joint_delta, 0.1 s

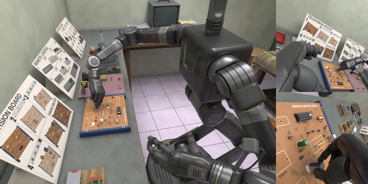R joints 83 38 -96 76 126 -54 -102, 532 -114 53, 29 17 -94, -43 90 3, 6, tips 15 31 125, 16 59 126, 7 43 69, -10 41 62, -21 40 56. L joints -22 37 61 122 122 -78 29, 277 352 281, 9 -96 -27, -99 -8 -7, 96, tips 15 12 123, 21 -106 124, 4 -106 125, -13 -107 122, -28 -104 102. Torso joints 264. Base. Camera 414 658 685, -11 -79 -60, -99 15 -1

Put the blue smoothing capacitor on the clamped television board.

R499500500502499501500494t500505499i500496499m500500500r500500501l500500500 Lt500500500i500500500m500500500 B500500500
